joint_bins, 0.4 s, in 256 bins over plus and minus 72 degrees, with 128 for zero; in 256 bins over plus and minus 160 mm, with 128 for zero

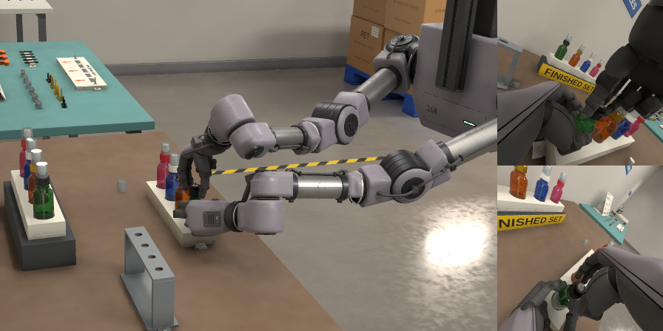R joints 66 -19 33 -46 -105 92, 677 -171 123, 0 0 -100, 10 -100 0, 37, tips 14 21 124, 23 73 125, 5 73 126, -11 40 65, -27 38 59. L joints 54 -19 39 56 -56 5, 678 -164 79, -26 -90 -34, -96 28 0, 31, tips 15 -23 124, 22 -69 125, 5 -69 125, -12 -43 56, -28 -40 51. Torso joints 388. Base. Camera 1465 1259 787, -51 -79 -35, -85 53 5

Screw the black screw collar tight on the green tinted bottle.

117 127 151 125 135 99 97 128 128 128 128 128 128 128 128 128 128 128 128 128 128 129 127 128 129 128 128 128 45 128 128 128 128 128 128 128 128 128 128 128 128 128 128 128 128 128 128 128
